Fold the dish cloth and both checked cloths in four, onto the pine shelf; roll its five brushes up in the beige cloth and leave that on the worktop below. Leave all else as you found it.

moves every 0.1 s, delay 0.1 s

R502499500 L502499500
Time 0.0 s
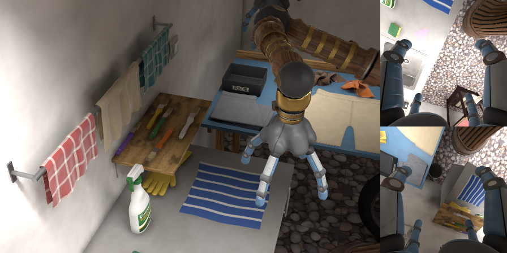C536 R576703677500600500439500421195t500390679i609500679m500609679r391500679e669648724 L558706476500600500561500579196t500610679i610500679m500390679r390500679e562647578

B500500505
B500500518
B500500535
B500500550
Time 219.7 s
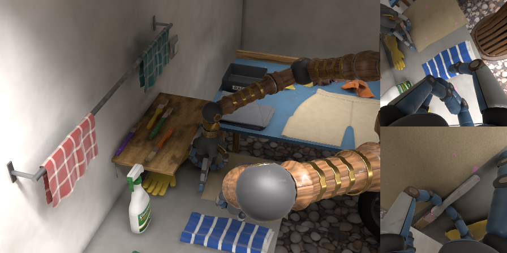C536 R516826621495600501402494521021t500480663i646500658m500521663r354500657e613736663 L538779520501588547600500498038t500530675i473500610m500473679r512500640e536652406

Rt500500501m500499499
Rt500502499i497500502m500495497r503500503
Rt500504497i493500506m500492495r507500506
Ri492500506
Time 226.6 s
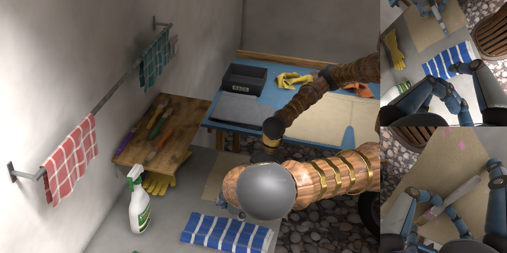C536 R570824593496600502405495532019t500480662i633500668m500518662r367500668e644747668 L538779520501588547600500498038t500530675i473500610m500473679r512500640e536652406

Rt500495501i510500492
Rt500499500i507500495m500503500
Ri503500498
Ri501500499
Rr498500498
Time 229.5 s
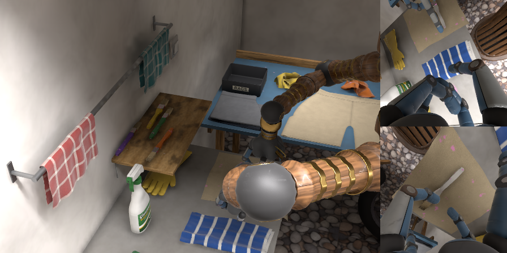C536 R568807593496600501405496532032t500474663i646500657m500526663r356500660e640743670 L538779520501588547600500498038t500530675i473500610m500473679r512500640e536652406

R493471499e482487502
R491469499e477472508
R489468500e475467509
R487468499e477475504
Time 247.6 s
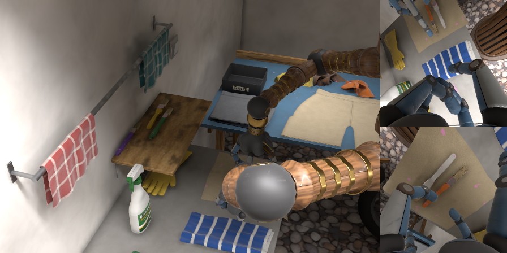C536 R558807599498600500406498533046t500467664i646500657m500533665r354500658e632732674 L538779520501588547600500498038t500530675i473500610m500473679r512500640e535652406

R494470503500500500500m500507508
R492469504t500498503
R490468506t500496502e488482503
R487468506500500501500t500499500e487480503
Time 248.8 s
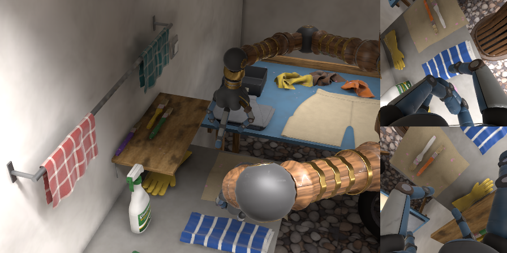C536 R535764610496600501405496532070t500456677i646500657m500545678r354500658e616708677 L538779520501588547600500498038t500530675i473500610m500473679r512500640e535652406

R464489515e481488492
R464495515
R463499514501501502500
R463501514 Lr506500489
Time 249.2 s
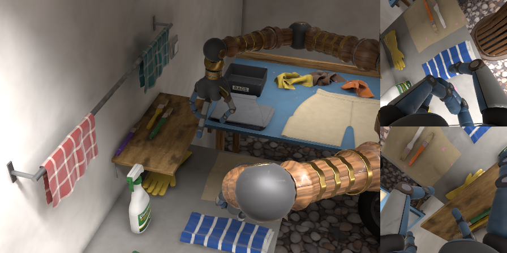C536 R518758617496600501405496532070t500456677i646500657m500545678r354500658e607702673 L538779520501588547600500498038t500530675i473500610m500473679r512500640e536652406

R463501514
R465502513e478495485
R467502512e479494485
R471503511e480495485
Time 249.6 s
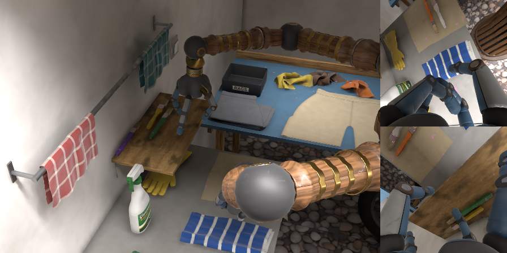C536 R499759624496600501406496533070t500456677i646500657m500545678r354500658e598700667 L537779520501588547600500498038t500530675i473500610m500473679r512500639e536652405

R474505509e481497485
R477508508
R479510508
R482510507
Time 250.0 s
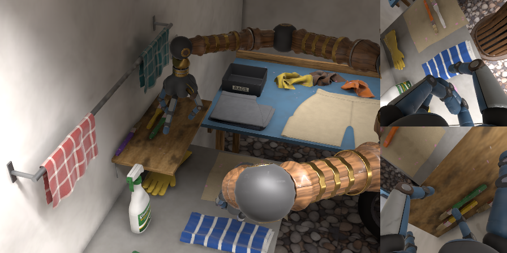C536 R487762628496600501406496533070t500456677i646500657m500545678r354500658e590699661 L538779520501588547600500498038t500530675i473500610m500473679r512500639e536652405

R486509505
R493506503
hold
hold
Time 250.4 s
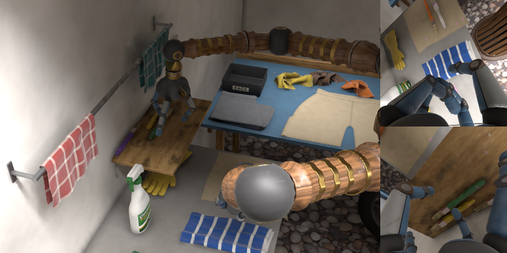C536 R482765630495600501406495533070t500456677i646500657m500545678r354500658e586700657 L537779520501588547600500498038t500530675i473500610m500473679r512500639e536652405

hold
hold
hold
R501502500
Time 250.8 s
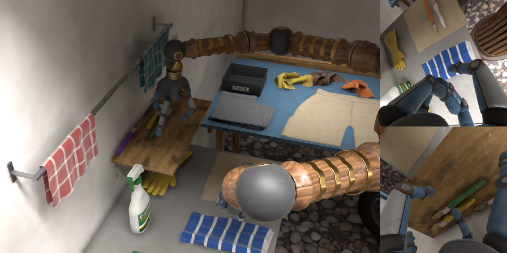C536 R482765630495600502406494533070t500456677i646500657m500545678r354500658e586700657 L538779520501588547600500498038t500530675i473500610m500473679r512500639e536652405

R501504500
R501504500
R501504501
R502505501
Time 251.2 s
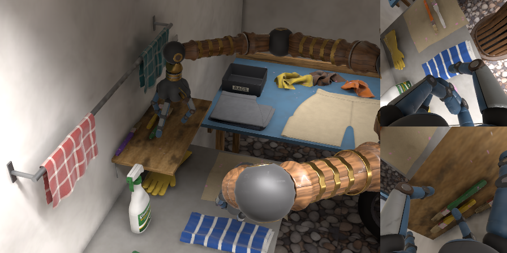C536 R481767630495600502406494533070t500456677i646500657m500545678r354500658e586701657 L537779520501588547600500498038t500530675i473500610m500473679r512500639e536652405

R502505500
R501504500
R501504500
R501505500
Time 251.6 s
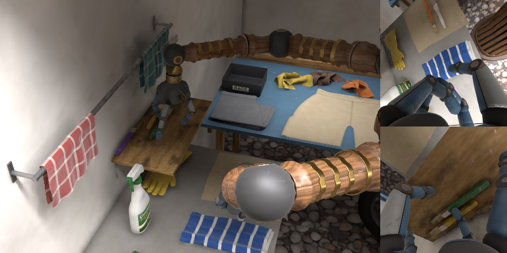C536 R481769630495600502406494533070t500456677i646500657m500545678r354500658e586702657 L538779520501588547600500498038t500530675i473500610m500473679r512500639e536652405

R501504500
R502499500
hold
hold
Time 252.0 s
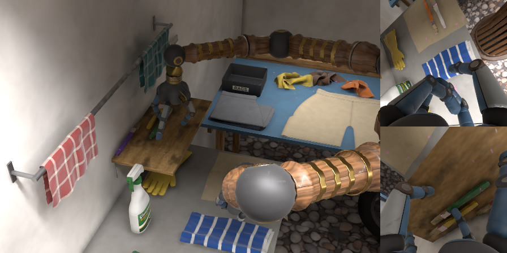C536 R481770630494600502406494533070t500456677i646500657m500545678r354500658e586703657 L538779520501588548600500498038t500530675i473500610m500473679r512500639e536652405

R502499500
hold
hold
R503500500500499499500
R503501500
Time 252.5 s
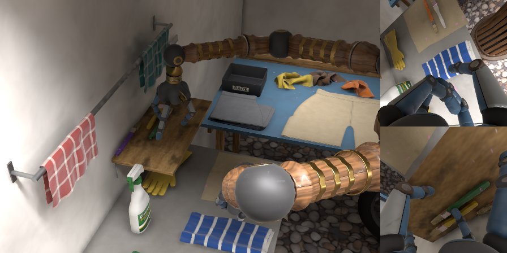C536 R481770630494600502406494533070t500456677i646500657m500545678r354500658e587703657 L538779520501588547600500498038t500530675i473500610m500473679r512500639e536652405

R505501499
R508501498m500499500
R510501498
R510501497
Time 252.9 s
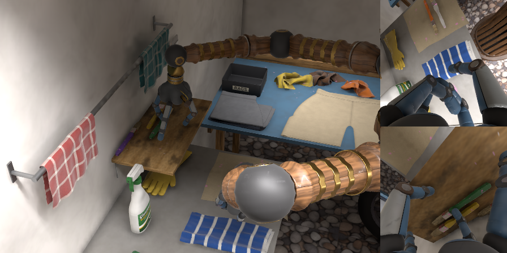C536 R483770629495600502405494532070t500456677i646500657m500545678r354500658e587703658 L537779520501588548600500498038t500530675i473500610m500473679r512500639e536652405

R510501497
R510499497
R510498498
R510498497
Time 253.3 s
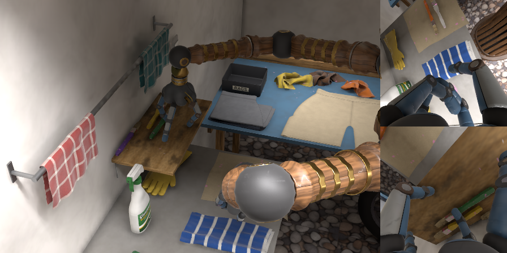C536 R487770628495600502405495532069t500455677i646500657m500544678r354500658e590705660 L537779520501588547600500498038t500530675i473500610m500473679r512500639e536652405

R510499497
R510499498
R509499498
R508500498
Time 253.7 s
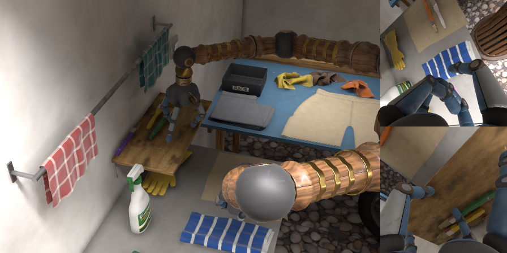C536 R491770627495600502405495532069t500455677i646500657m500544678r354500658e593706662 L538779520501588547600500498038t500530675i473500610m500473679r512500639e536652405

R507500498e500500500
R505499498e498498499
R503499499e499499499
R502499500
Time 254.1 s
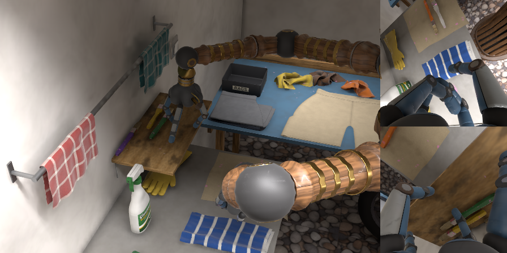C536 R493770626495600502405495532069t500455677i646500657m500544678r354500658e594706663 L538779520501588547600500498038t500530675i473500610m500473679r512500639e536652405

hold
hold
R500495500499500500500t500497502m500503501
R497491501499500499500t500491502m500509501
R494490501t500486501m500514501
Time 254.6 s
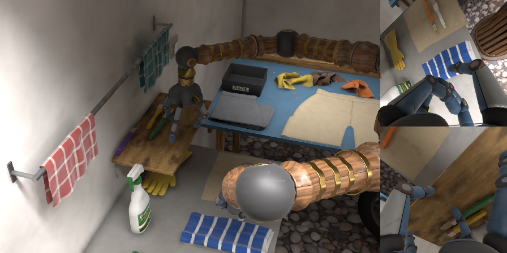C536 R493770626495600502405495532069t500455677i646500657m500545678r354500658e594705663 L538779520501588547600500498038t500530675i473500610m500473679r512500639e536652405

R492493501500500499500t500488500m500513500
R489496502500500499500m500508500
R487498502500500499500
R486500502
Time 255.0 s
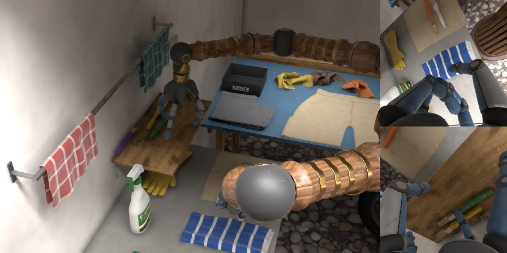C536 R489766627498600501405497532098t500441679i646500657m500558678r354500658e590703660 L538779520501588547600500498038t500530675i473500610m500473679r512500639e536652405

R487500503500500500500
R488500502
R491500502500500500500
R496500501
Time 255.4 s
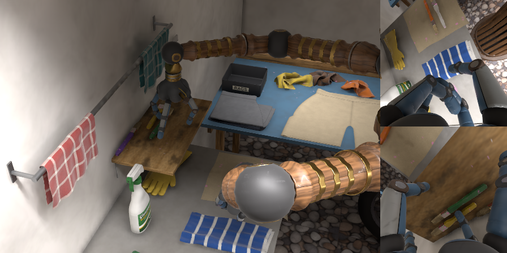C536 R483767628499600500405499532099t500440679i646500657m500559678r354500658e585702655 L537779520501588547600500498038t500530675i473500610m500473679r512500639e536652405

hold
R501499500
hold
hold
R501502500e497497497
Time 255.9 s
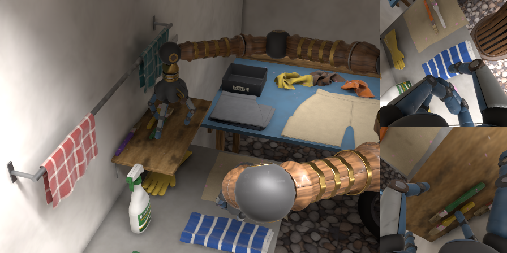C536 R481767628499600500405499532099t500440679i646500657m500559678r354500658e583702654 L538779520501588547600500498038t500530675i473500610m500473679r512500639e536652405

R501504500e498499497
R501504500
R501504500
R501505500
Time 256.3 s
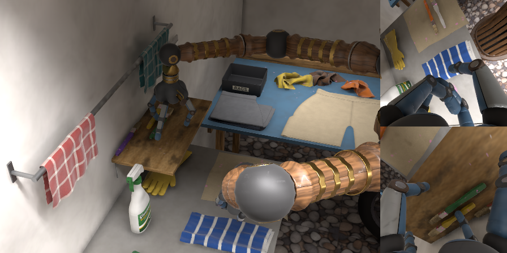C536 R480769628499600500405499532099t500440679i646500657m500559678r354500658e583701654 L538779520501588547600500498038t500530675i473500610m500473679r512500639e536652405

R501505499
R501505499
R501504500
R502502500
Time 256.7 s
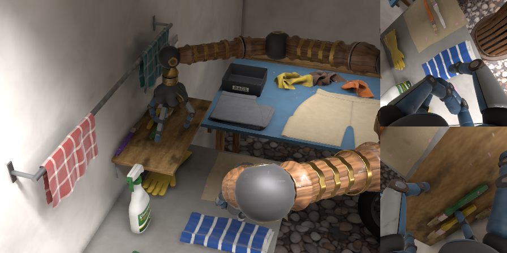C536 R480771628499600500405499532099t500440679i646500657m500559678r354500658e583703653 L538779520501588547600500498038t500530675i473500610m500473679r512500639e536652405

hold
hold
hold
hold
R503500499t500505500m500495500
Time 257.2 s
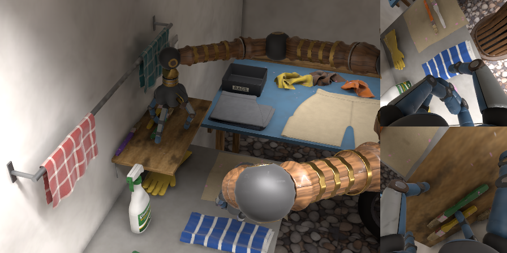C536 R480772628499600500405499532099t500440679i646500657m500559679r354500658e583703653 L538779520501588547600500498038t500530675i473500610m500473679r512500639e536652405

R504500499t500511500m500489500
R506499499t500511500m500489500
R507499499t500511499m500489499
R508500498t500503499i498500502m500496499r501500500
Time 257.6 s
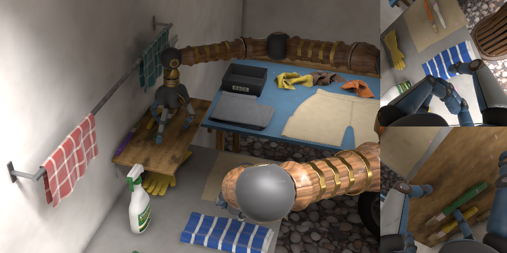C536 R482772627499600500405499532080t500451679i646500657m500550679r354500658e584704654 L538779520501588548600500498038t500530675i473500610m500473679r512500639e536652405

R508500498t500505499i495500505m500491498r505500504
R508499498t500501500i500500501m500498500r499500499
R508499498i501500499
R508499498m500501500r492500493
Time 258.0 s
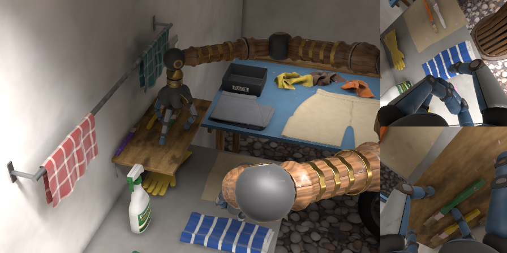C536 R485772626499600500405499532069t500455678i645500659m500544677r360500663e586705656 L538779520501588547600500498038t500530675i473500610m500473679r512500639e536652405

R508499498i502500498r495500496
R506499499i505500496
R505499499
Ri503500497
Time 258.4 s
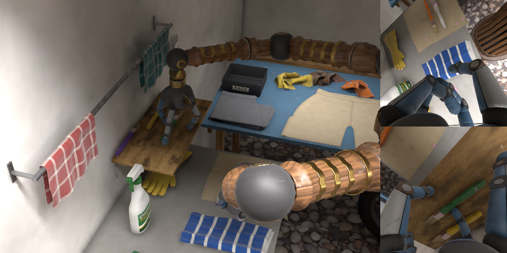C536 R487772626499600500405499532070t500455678i643500660m500545677r354500658e588705657 L538779520501588547600500498038t500530675i473500610m500473679r512500639e536652405

hold
hold
R500499500t500505493m500495493
R499499501t500509488m500489485
R499499501t500512486m500488487
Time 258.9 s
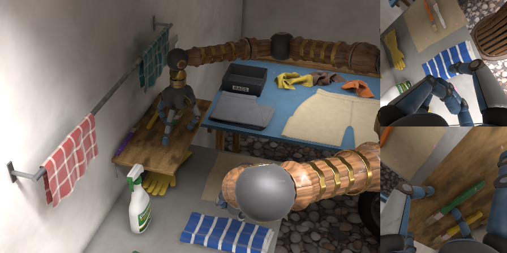C536 R487772625499600500405499532068t500456677i646500657m500543676r354500657e588706657 L538779520501588547600500498038t500530675i473500610m500473679r512500639e536652405

R498499501t500512491m500489492
R497499501500500501500m500495498
R497499502m500496499e495496496
R497500502t500502500m500496500
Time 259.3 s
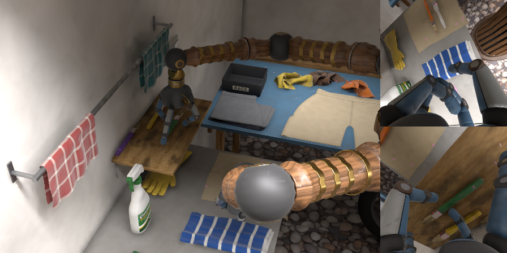C536 R485772626498600500405498532039t500471663i646500657m500530663r354500657e587705657 L538779520501588547600500498038t500530675i473500610m500473679r512500639e536652405

R497499502t500502500
R497499502t500494502i498500502m500496498r502500502
R496499502501501501500t500502500i500500501m500499500r501500500
R497499501
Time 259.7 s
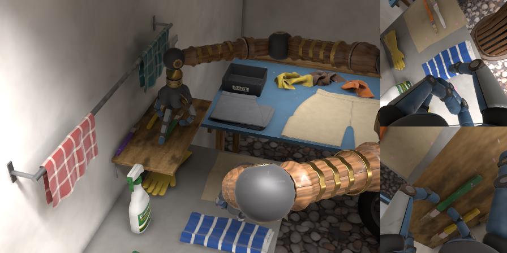C536 R483772627498600500405498532034t500472663i646500657m500526663r354500657e586704656 L538779520501588547600500498038t500530675i473500610m500473679r512500639e536652405

R498499501500500501500
R498499501r495500496
R499499501i501500499r495500496
hold
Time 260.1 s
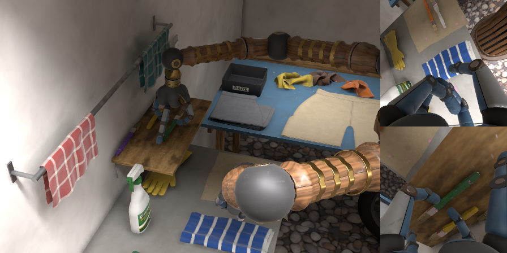C536 R481772627497600501405497533032t500474663i645500659m500526663r359500662e585704655 L538779520501588547600500498038t500530675i473500610m500473679r512500639e536652405

hold
Ri502500498
hold
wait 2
R501501500
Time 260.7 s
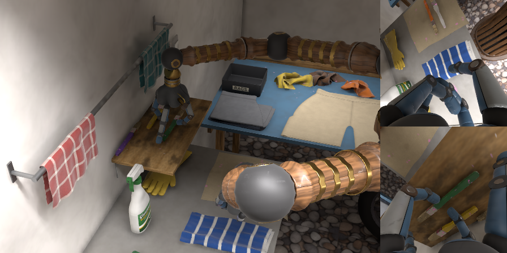C536 R481772627497600501405497533032t500475663i644500659m500526663r354500658e585704655 L538779520501588547600500498038t500530675i473500610m500473679r512500639e536652405

R501503500
R502504500
R502505500
R502505500
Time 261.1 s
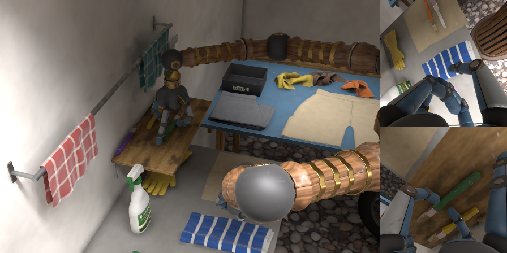C536 R481774627497600501405497533032t500475663i644500659m500526663r354500658e585705654 L537779520501588547600500498038t500530675i473500610m500473679r512500639e536652405

R502505500
R502504500
R501502501
hold
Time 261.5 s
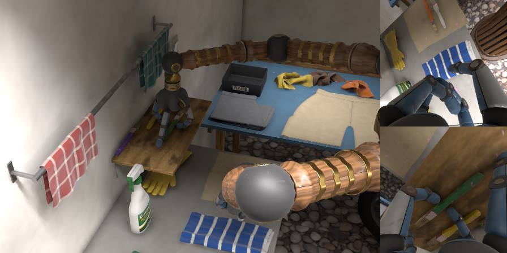C536 R481776627497600501405497533032t500475663i644500659m500526663r354500658e585706654 L538779520501588547600500498038t500530675i473500610m500473679r512500639e536652405

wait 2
Rt500505500i502500498m500495500
hold
Rt500505500m500495500
Rt500505500m500494500
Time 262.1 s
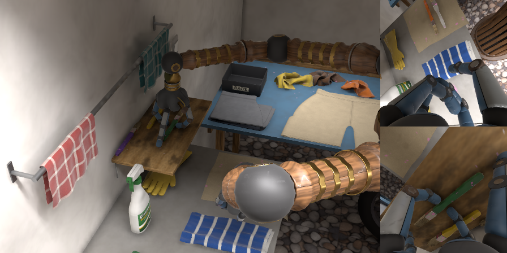C536 R481776627497600501405497533028t500477663i644500660m500524663r354500658e585706654 L538779520501588547600500498038t500530675i473500610m500473679r512500639e536652405

Rt500505500m500494500
Rt500505500m500494500
Rt500501499m500497499
R502500500t500502498i502500498m500496497r501500501
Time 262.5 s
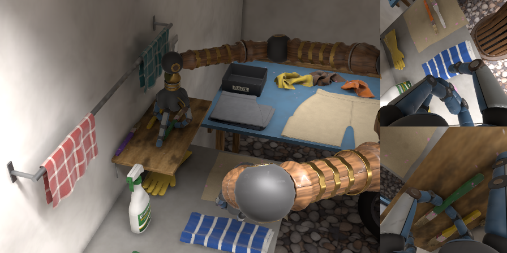C536 R481776627497600501405497533016t500483663i643500660m500518664r354500658e585706654 L538779520501588547600500498038t500530675i473500610m500473679r512500639e536652405

Rt500504496i498500501m500493494r505500504
Ri494500505m500494495r508500507
Ri492500506m500494496r508500506
Ri493500505r508500506
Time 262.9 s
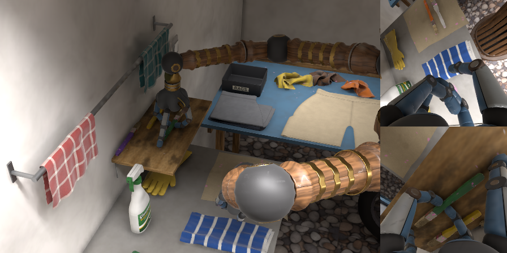C536 R481776627497600501405497533014t500483662i638500665m500517663r359500662e585706654 L537779520501588547600500498038t500530675i473500610m500473679r512500639e536652405

Ri494500505r508500506
Ri495500503r508500506
hold
R501501500i495500503r508500505
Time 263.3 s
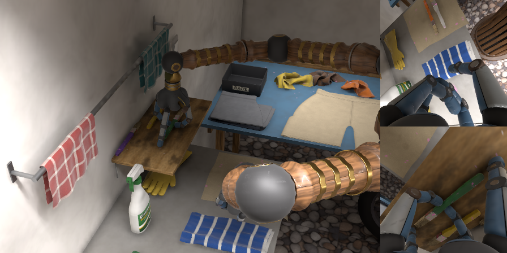C536 R481776627497600500405497533014t500483662i633500668m500517663r364500666e585706654 L538779520501588548600500498038t500530675i473500610m500473679r512500639e536652405

Ri492500505r508500505
hold
Ri492500505r508500505
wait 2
R502500500i492500505r508500505
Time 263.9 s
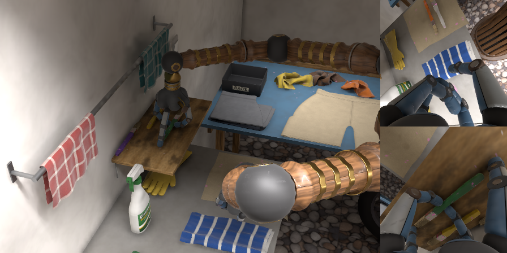C536 R481775627497600501405497532014t500483662i632500669m500517663r367500668e585706654 L538779520501588548600500498038t500530675i473500610m500473679r512500639e536652405

R502498500
R502495501i492500505r508500505
R502493501i492500504r508500505
R501492500i494500503r508500504
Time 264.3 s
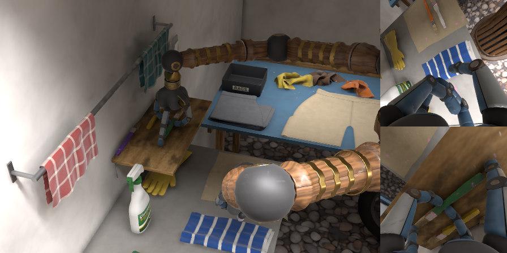C536 R481774627497600501405497533014t500483662i626500673m500517663r373500672e585706654 L537779520501588547600500498038t500530675i473500610m500473679r512500639e536652405

R501490500i495500502
R502490500i495500502r504500502
R502491500i495500502r505500502e496493498
R501492500
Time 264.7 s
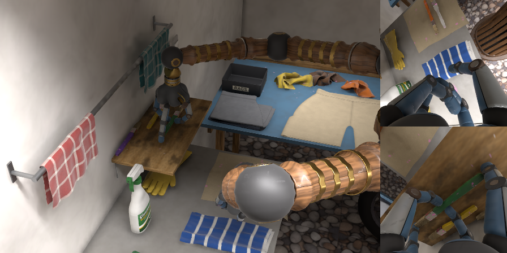C536 R481771627497600501405497533014t500483662i619500675m500517663r379500675e585704655 L538779520501588547600500498038t500530675i473500610m500473679r512500639e536652405

R501494500
R501497500
hold
hold
R502499500
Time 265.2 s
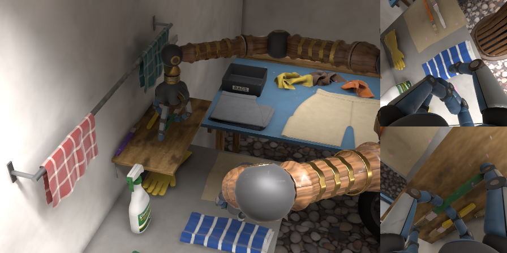C536 R481769627497600501405497533014t500483662i619500675m500517663r381500675e584702655 L538779520501588547600500498038t500530675i473500610m500473679r512500639e536652405

hold
hold
R502499500
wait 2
R509495498
R515491496
R519489495
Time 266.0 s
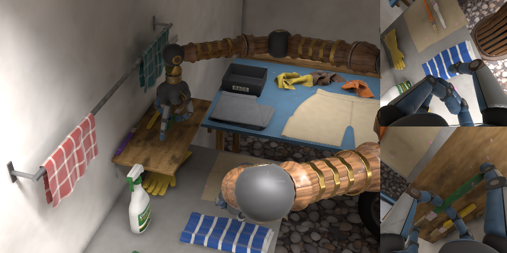C536 R483767627497600501406497533014t500483662i619500675m500517663r381500675e585702656 L537779520501588548600500498038t500530675i473500610m500473679r512500639e536652405

R522490494
R524491492e509499509
R525493492e511499510
R527496491
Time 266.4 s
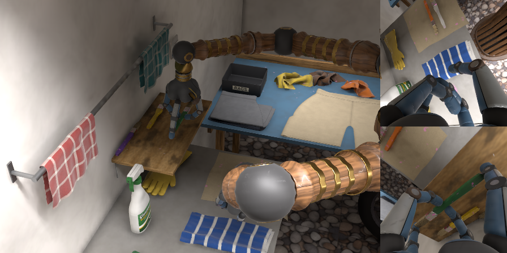C536 R493763623496600501406496533014t500483662i619500675m500517663r381500675e591702661 L538779520501588548600500498038t500530675i473500610m500473679r512500639e536652405

R530499489
R533502489
R536503488e516508510
R538505487499500498500e515507509
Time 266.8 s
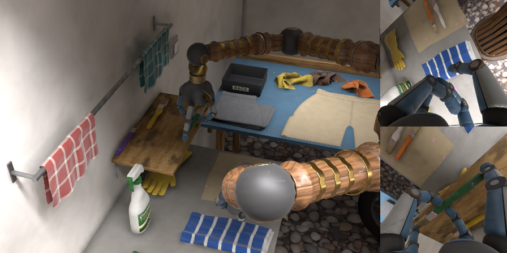C536 R506764619496600501406496533014t500483662i619500675m500517663r381500675e599705667 L538779520501588548600500498038t500530675i473500610m500473679r512500639e536652405

R538507487e515509508
R538508487e517512508
R538509487499499499500e517512507
R538511487
